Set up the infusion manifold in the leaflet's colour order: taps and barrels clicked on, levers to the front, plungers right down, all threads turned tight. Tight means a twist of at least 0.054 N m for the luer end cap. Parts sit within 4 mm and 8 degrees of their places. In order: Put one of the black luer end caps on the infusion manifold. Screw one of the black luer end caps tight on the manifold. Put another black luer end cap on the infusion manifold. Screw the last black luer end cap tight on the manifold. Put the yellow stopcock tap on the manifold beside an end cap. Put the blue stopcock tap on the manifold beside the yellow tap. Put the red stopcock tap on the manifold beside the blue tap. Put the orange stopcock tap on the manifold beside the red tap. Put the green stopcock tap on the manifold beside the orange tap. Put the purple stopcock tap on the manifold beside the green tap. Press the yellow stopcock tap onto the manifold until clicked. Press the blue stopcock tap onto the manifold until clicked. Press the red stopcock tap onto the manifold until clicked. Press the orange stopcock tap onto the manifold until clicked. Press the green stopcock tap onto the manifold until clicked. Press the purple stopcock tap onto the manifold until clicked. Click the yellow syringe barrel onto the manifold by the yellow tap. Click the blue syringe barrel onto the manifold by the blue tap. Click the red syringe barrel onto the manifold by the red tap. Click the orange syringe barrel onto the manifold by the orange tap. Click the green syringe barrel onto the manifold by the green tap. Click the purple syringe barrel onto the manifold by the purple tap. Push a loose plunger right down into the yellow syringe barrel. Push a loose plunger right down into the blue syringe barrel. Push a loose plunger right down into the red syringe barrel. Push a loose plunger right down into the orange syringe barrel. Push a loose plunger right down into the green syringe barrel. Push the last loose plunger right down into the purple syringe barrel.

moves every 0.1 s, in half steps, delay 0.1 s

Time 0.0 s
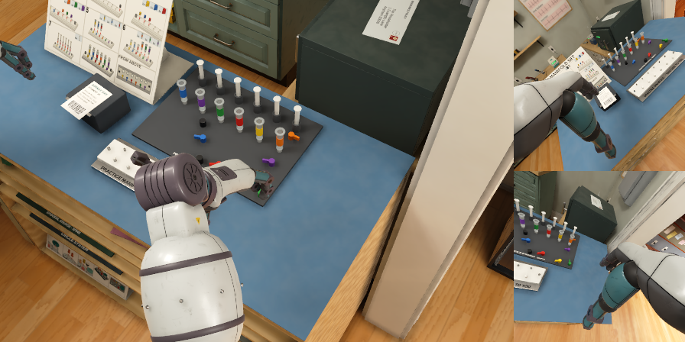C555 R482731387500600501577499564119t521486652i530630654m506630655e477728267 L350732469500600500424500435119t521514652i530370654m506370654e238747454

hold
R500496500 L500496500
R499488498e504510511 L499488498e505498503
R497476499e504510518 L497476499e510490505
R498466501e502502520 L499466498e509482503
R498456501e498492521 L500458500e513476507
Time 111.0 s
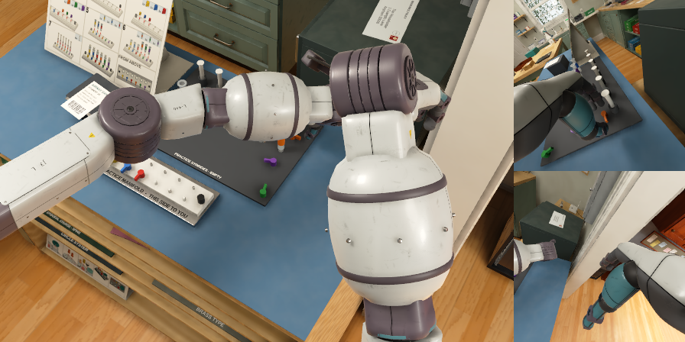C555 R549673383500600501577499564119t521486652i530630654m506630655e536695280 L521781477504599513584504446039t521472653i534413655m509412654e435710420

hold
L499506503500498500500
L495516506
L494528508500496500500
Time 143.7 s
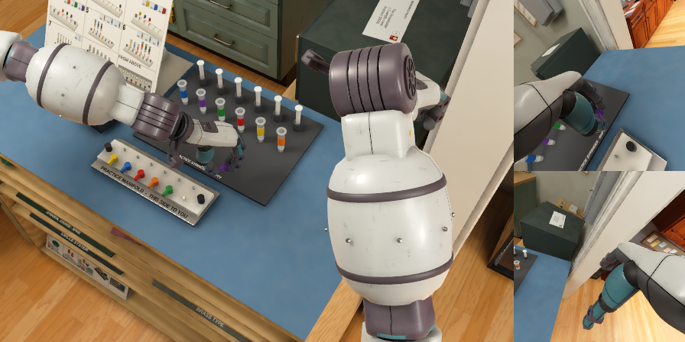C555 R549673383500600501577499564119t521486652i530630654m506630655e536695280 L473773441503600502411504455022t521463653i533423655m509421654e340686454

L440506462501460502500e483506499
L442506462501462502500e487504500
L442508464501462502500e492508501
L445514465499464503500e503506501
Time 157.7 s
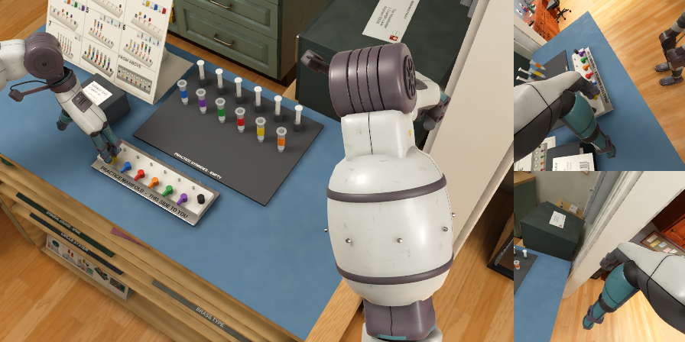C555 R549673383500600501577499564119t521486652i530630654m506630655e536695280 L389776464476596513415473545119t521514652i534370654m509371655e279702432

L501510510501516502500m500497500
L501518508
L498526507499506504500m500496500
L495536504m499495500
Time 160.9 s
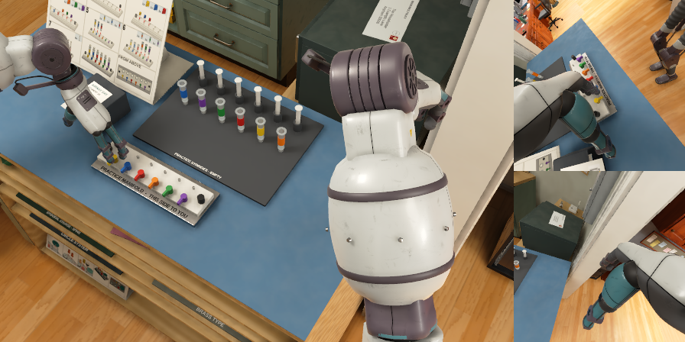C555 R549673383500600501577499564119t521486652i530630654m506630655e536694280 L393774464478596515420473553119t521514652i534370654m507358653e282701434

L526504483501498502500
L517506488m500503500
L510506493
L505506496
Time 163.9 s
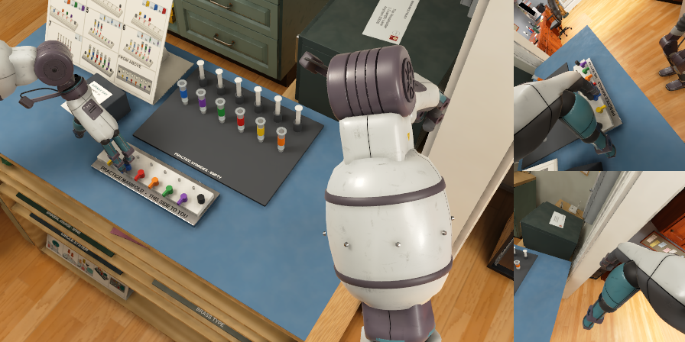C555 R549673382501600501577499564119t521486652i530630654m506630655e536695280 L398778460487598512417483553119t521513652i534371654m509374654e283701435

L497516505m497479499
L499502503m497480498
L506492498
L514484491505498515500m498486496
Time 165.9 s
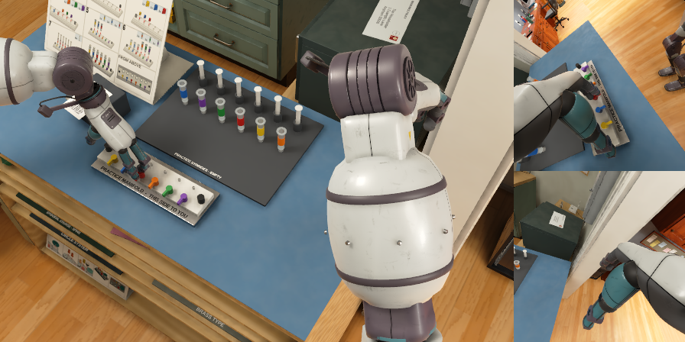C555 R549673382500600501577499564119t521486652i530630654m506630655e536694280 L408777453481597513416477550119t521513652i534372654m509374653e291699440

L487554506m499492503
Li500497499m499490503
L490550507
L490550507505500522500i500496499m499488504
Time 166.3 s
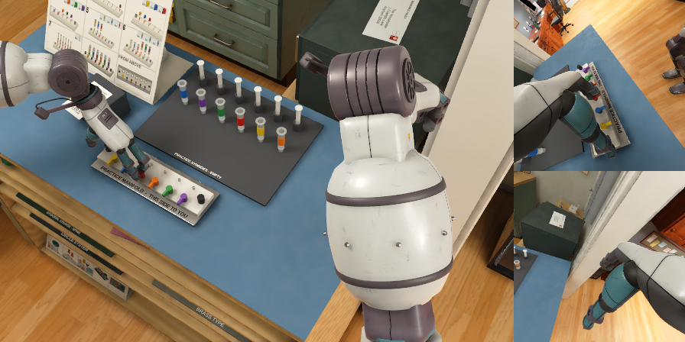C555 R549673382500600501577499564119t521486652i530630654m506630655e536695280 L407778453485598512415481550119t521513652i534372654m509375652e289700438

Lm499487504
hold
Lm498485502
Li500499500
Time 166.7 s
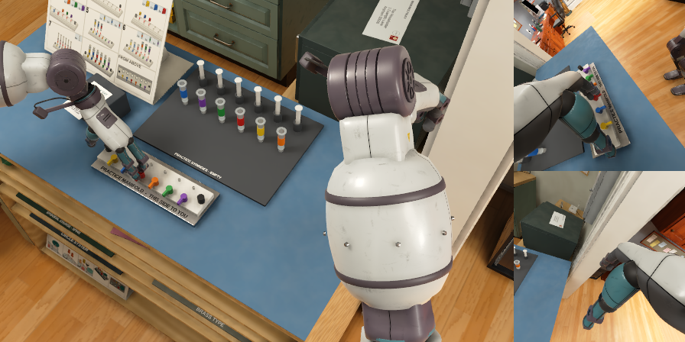C555 R549673382500600501577499564119t521486652i530630654m506630655e536695280 L407778453487599511415483550119t521513652i534370654m510375654e288700438

Lm498484501
Li500501500m498483501
Li500501500
Lm497483500
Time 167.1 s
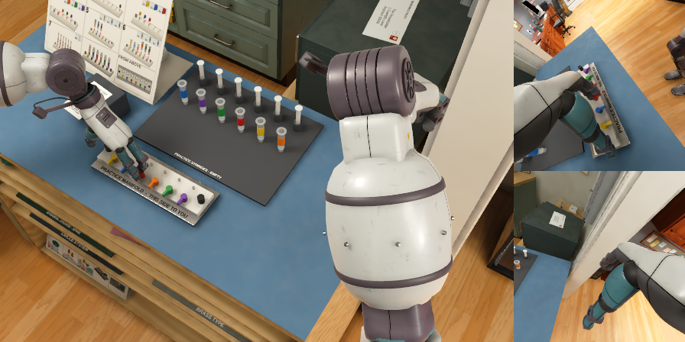C555 R549673382500600501577499564119t521486652i530630654m506630655e536695280 L407778453487599511415483550119t521513652i534370654m510374654e288700438

Li500499500m497483500
L493552504m497482500
L495544504
L495532504m497482499
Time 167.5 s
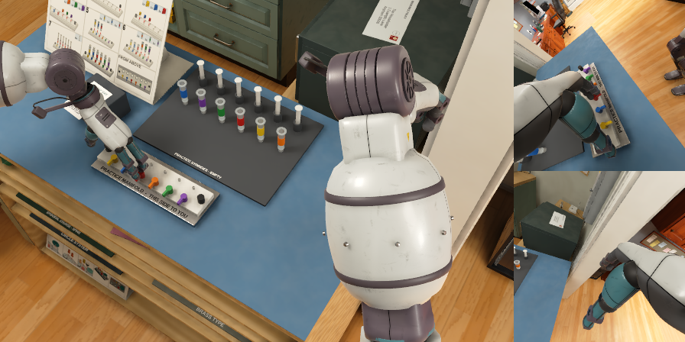C555 R548673382501600501577499564119t521486652i530630654m506630655e536695280 L407778454487599511415484550119t521513652i534370653m510373655e288701438

L495518504m497482499
L497504503m497482498e531484519
L504492499
L513484494
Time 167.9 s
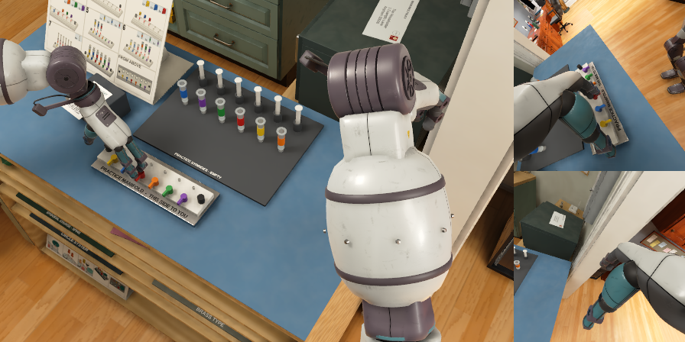C555 R549673383500600501577499564119t521486652i530630654m506630655e536695280 L406776454483598512416479550119t521513652i534370654m508368656e289700438

L528484483m500499499
L540488475504498505500m502512501
L540498473501498504500m503514501
L531504478
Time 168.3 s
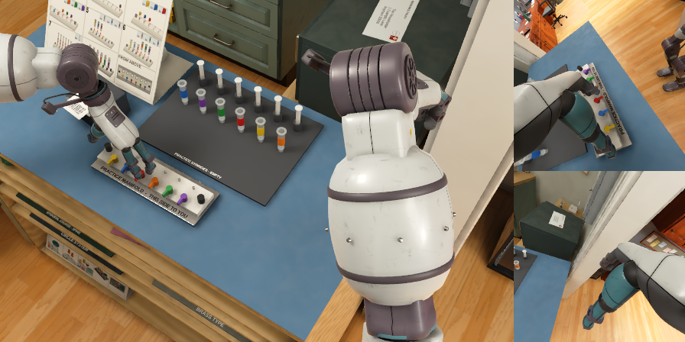C555 R549673383500600501577499564119t521486652i530630654m506630655e536694280 L411773451477596514417473549119t521514652i534370654m507359654e295697442

L521506487m501505500
L512508492
L507506496
L503506497
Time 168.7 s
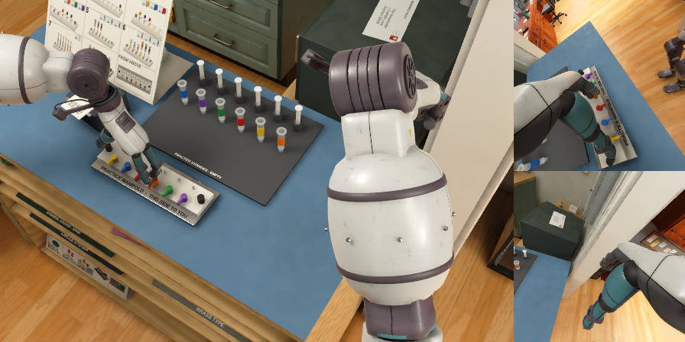C555 R549673383500600501577499564119t521486652i530630654m506630655e536694280 L416774448476596514417472548119t521513652i534370654m509369654e299696444

L501510497
L500514500
L501514502500504500500
L502510506500508500500
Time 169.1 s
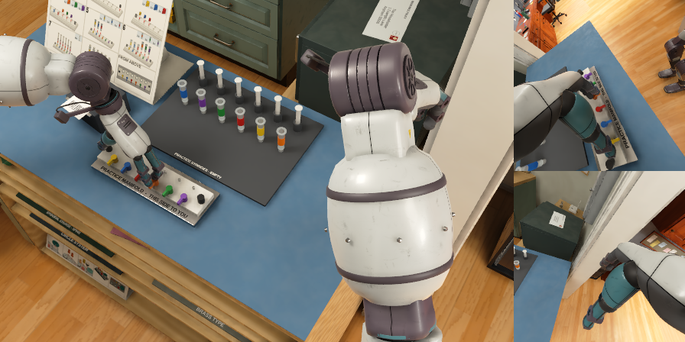C555 R549673383500600501577499564119t521486652i530630654m506630655e536694280 L416775447476596514417472548119t521513652i534370654m509370654e300697444

L500516506500508500500
L498524507501506502500
L495534506m499498501
L494542506m499497501
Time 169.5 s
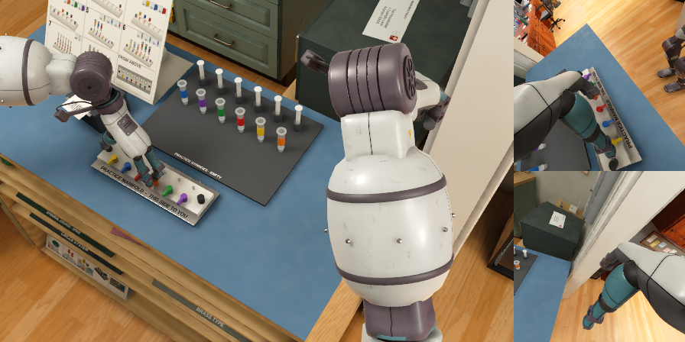C555 R549673383500600501577499564119t521486652i530630654m506630655e536694280 L417776448479597514419474553119t521513652i534370654m510372654e301697444

L490550507m498496502
L490556507m498494502
L490554507m498493503
L490552509m498492503e527496512
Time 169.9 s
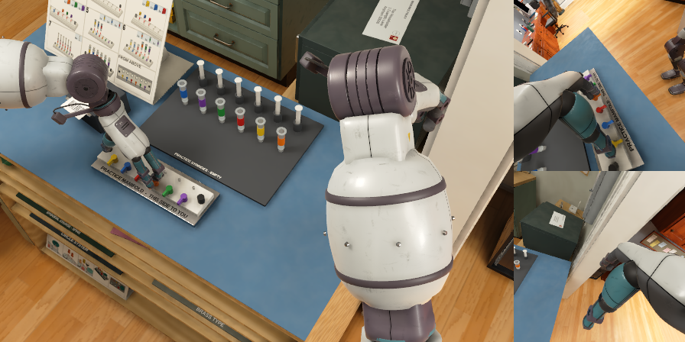C555 R549673382500600501577499564119t521486652i530630654m506630655e536695280 L417778448484598513418480553119t521513652i534370654m510374652e299698443

Lm497490504
Lm497489504
L490548509507500523500m497488504
L492550509m496487503
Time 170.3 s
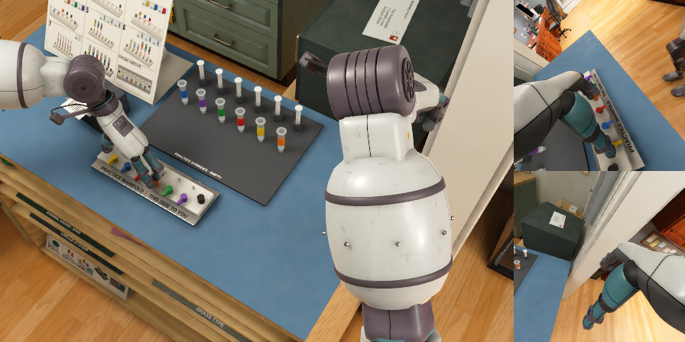C555 R549673382500600501577499564119t521486652i530630654m506630655e536695280 L417778448487598512418483554119t521513652i534371654m510374653e297698443

Lm496486503
Lm496485502
hold
hold
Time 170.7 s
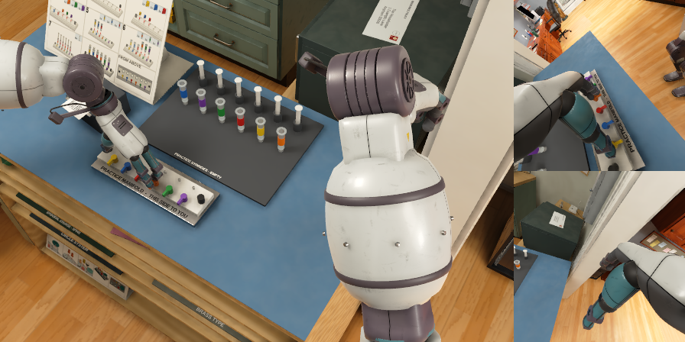C555 R548673382501600501577499564119t521486652i530630654m506630655e536695280 L417778448488599512418483554119t521513652i534370654m510374655e297698443

Lm495484500
Lm495483500
Lm495482500
hold
Lm495481499
Lm494481499
L494548506m494480499
L495540506
L498528507m494480498
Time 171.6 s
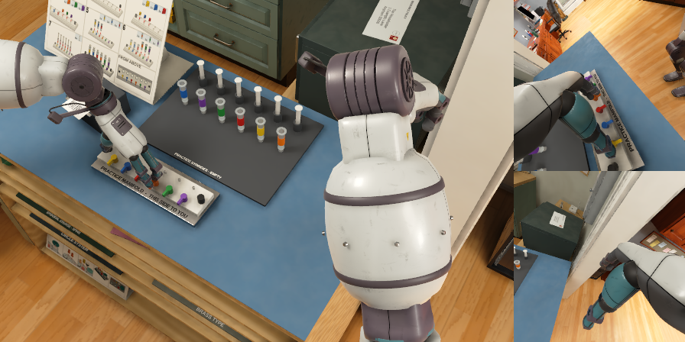C555 R548672382501600501577499564119t521486652i530630654m506630655e536695280 L416778448488599512418483554119t521513652i534370654m509373655e297698443

L500512506m495481498
L501498504
L508488499
L518484490m498491497
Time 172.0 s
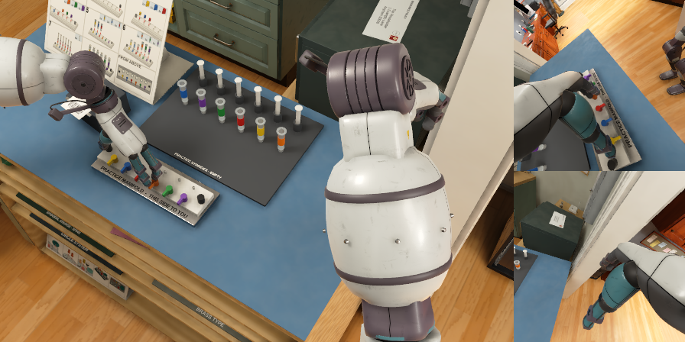C555 R549673383500600501577499564119t521486652i530630654m506630655e536695280 L416776449483598513419479554119t521513652i534370654m506362655e298698443

L533484479m503510501
L539492471m505515501e546482519
L536500474m504514501
L528504483
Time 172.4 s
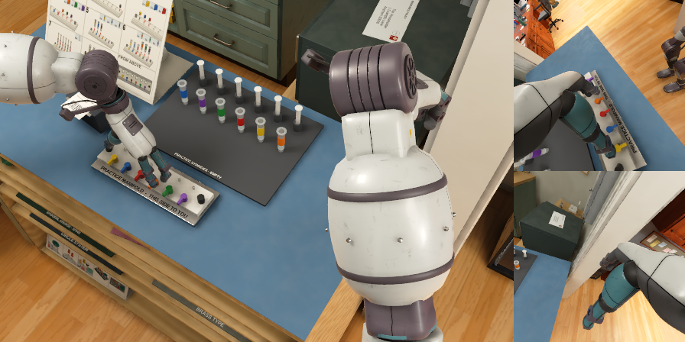C555 R549673383500600501577499564119t521486652i530630654m506630655e536694280 L421773445477596515420473553119t521514652i534370654m507363654e305695446

L520508490
L510508493
L505506496
L503506497
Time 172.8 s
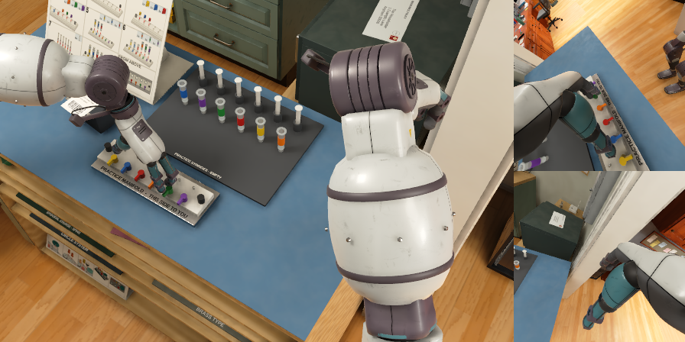C555 R549673383500600501577499564119t521486652i530630654m506630655e536694280 L426774443477596515420472553119t521513652i534370654m509369654e309694448

L502510499
L500518500
L496524501
L494530502m500500501
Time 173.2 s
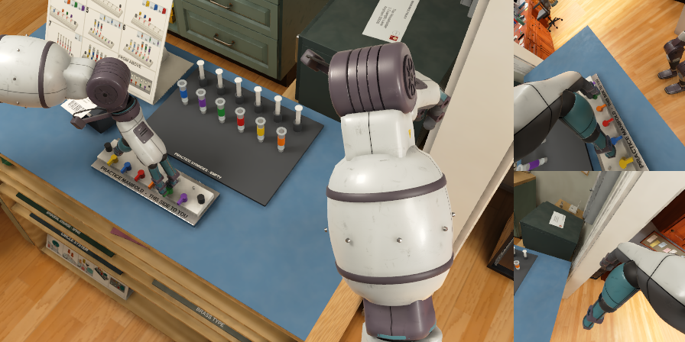C555 R549673383500600501577499564119t521486652i530630654m506630655e536694280 L426776442477596515420473553119t521513652i534370654m509370654e310694448

L493540504
L491546505m500497502
L489552506
L490556507m500494503
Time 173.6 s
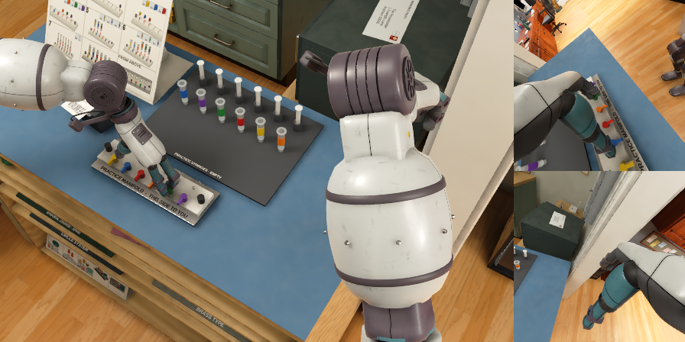C555 R549672382501600501577499564119t521486652i530630654m506630655e536694280 L426777442482597514419477553119t521513652i534370654m509373653e308696447

hold
Lm499492504
L489550506m499491504
Lm498490504
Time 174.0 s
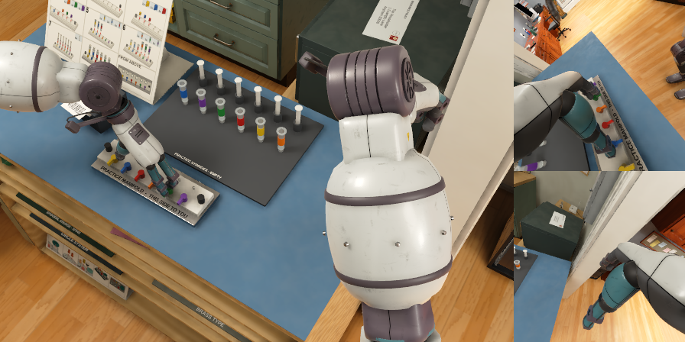C555 R549673382500600501577499564119t521486652i530630654m506630655e536695280 L426778442487598512418482554119t521513652i534371654m510374652e306697447

Lm498489503
Lm498488503
Lm498487503
Lm498486502
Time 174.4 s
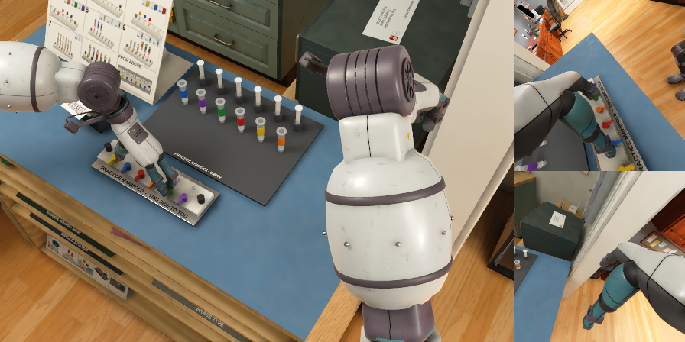C555 R549673382500600501577499564119t521486652i530630654m506630655e536695280 L426778442487598512417483554119t521513652i534370654m510374654e305697446

Lm498485502
Lm497485501
hold
Lm497484500
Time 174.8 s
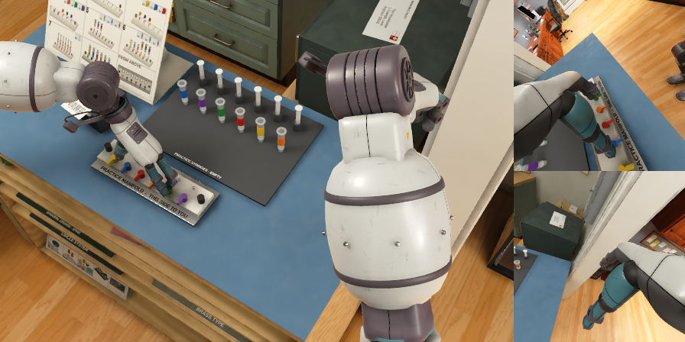C555 R548673382501600501577499564119t521486652i530630654m506630655e536695280 L426778442488599512417484554119t521513652i534370654m510373655e305697446

hold
Lm497483500
L495544506m497483499
L495534506m497482499e541482516
L497518505e538482515
L499502503e536482514
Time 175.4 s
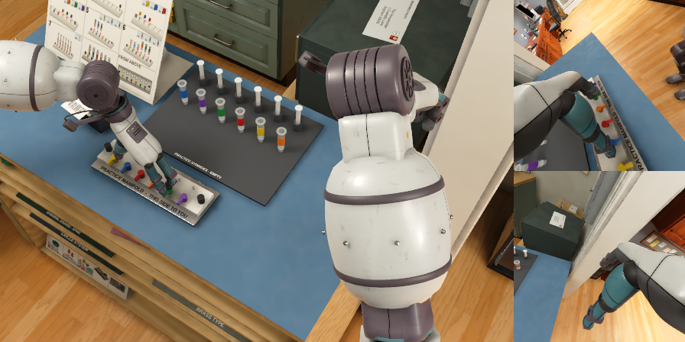C555 R548673382501600501577499564119t521486652i530630654m506630655e536695280 L425777443486598512418482554119t521513652i534370654m509370655e305697446

L504492499m497485498
L512484492507498517500
L527484481506496511500m499497498
L539490471m502511500
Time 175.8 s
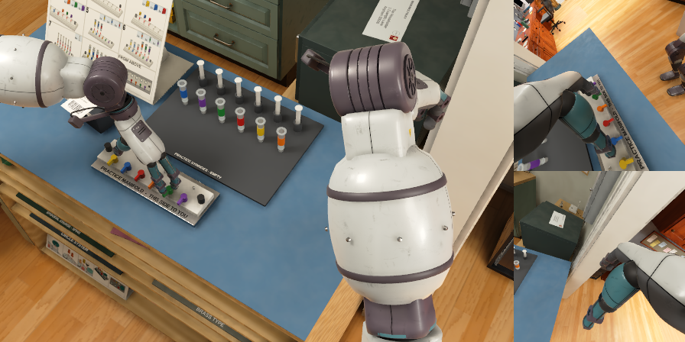C555 R549673383500600501577499564119t521486652i530630654m506630655e536695280 L427774442479597514419474553119t521513652i534370654m506355654e308695448

L537500471501498504500m502513501
L531504478501498502500m502511501
L521506487
L514506491
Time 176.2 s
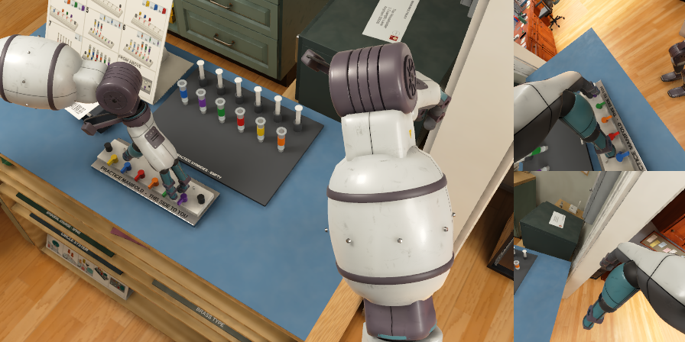C555 R549673383500600501577499564119t521486652i530630654m506630655e536695280 L433774437476596515419472551119t521514652i534370654m509368654e316693450

L506506494
L503506495500498500500
L501510497
L500514500
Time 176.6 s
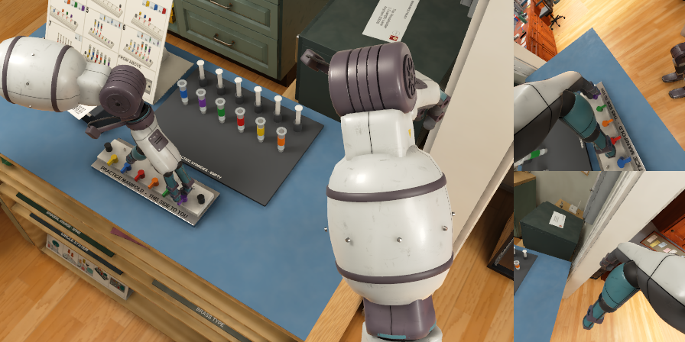C555 R549673383500600501577499564119t521486652i530630654m506630655e536695280 L435774436476596515418472550119t521513652i534370654m509369655e319693451

L499522503e504500501
L497528503e504500501
L495538504
L491546505499500504500
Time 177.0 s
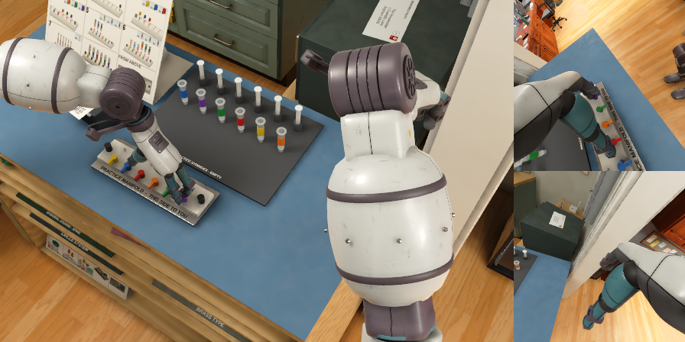C555 R549672382501600501577499564119t521486652i530630654m506630655e536694280 L435776436479597514418474550119t521513652i534370654m509373654e319693451

L490552507m499496501
L488556508m499494502
L490554507m499493503
Lm499492504
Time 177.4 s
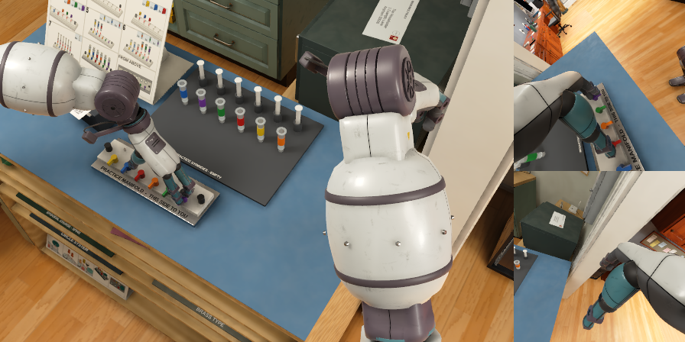C555 R549673382501600501577499564119t521486652i530630654m506630655e536695280 L435778436485598512416481551119t521513652i534370654m510374652e316695450

Lm499491504
Lm499489504
Lm498488504
Lm498487504
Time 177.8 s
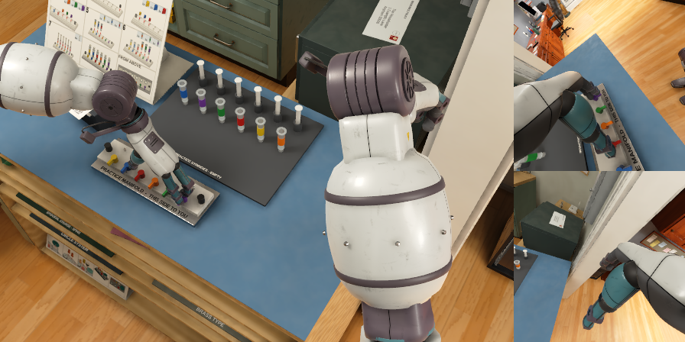C555 R549673382500600501577499564119t521486652i530630654m506630655e536695280 L435778436487598511416483551119t521513652i534370654m510375653e314695450

Lm498486503
Lm498485502
Lm497484501
Lm497484500
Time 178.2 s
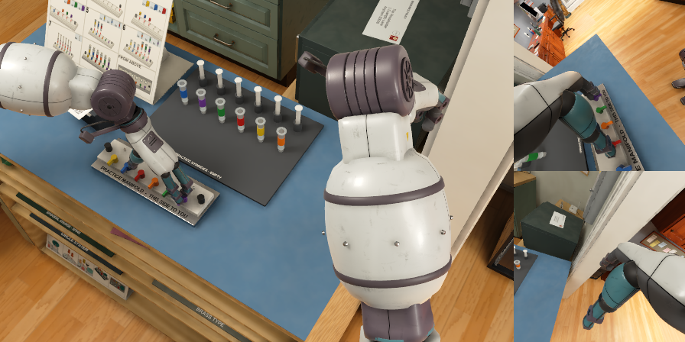C555 R548673382501600501577499564119t521486652i530630654m506630655e536695280 L435778436487599511416483551119t521513652i534370654m510374655e314695449

Lm497483500
hold
Lm496483500
Lm496482500
Lm496482499
Lm496481499
hold
Lm495481499
Lm495481499
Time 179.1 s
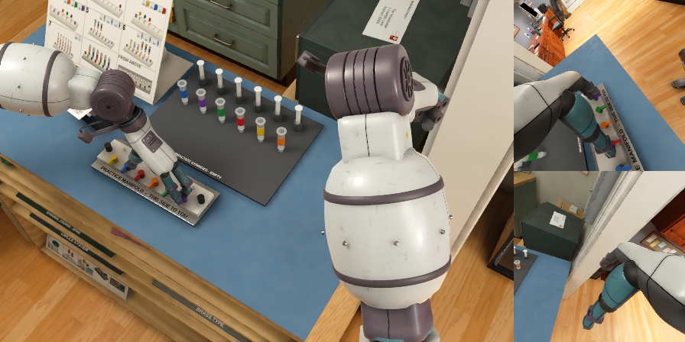C555 R548672382501600501577499564119t521486652i530630654m506630655e536695280 L435778436487599511416483551119t521513652i534370654m509372654e313696449

Lm495480498
hold
hold
Lm495479498
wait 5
Lm495479498
hold
hold
Lm495478498
hold
Lm495478497
hold
hold
hold
L499540504
L499526504
L501508504
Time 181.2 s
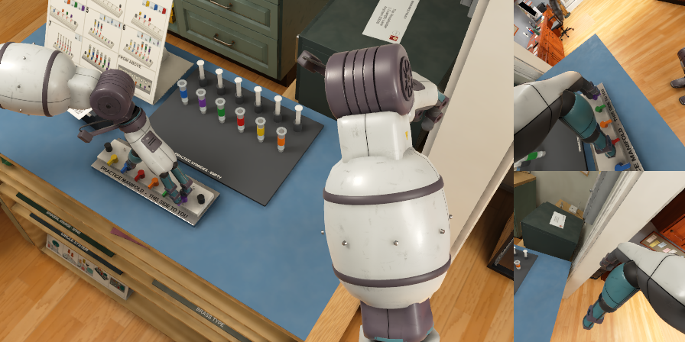C555 R548672382501600501577499564119t521486652i530630654m506630655e536695280 L434778436486598511416482552119t521513652i534370654m509370654e313696449

L504488505t500494501i500502500m498494500
L516464512507494515500t500490501i500505501m501508500e534468508
L531440519506488506500t500488501i500508500m503522501
L553434534504478499500t500488501i500509501m502518501
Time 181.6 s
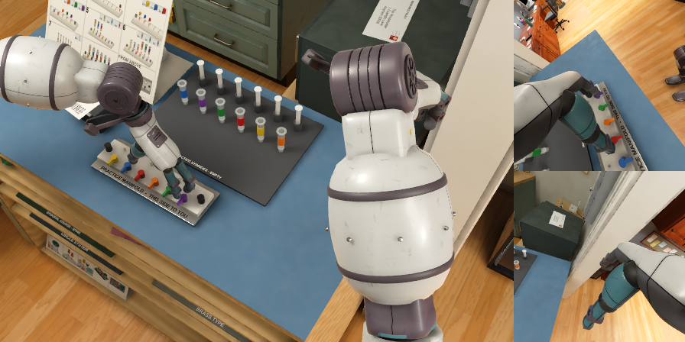C555 R550673383500600501577499564119t521486652i530630654m506630655e536694280 L436772438479597513416476549115t521506653i534374654m508368654e316693450

L570448549501470491500t500489500i500510500m501511500
L587462563502464487500t500489500i500510500m500509500e547482510
L593476567502462487500t500489500i500511500m500510500e554482510
L595486566500462487500t500489500i500511500m500511500e560488510
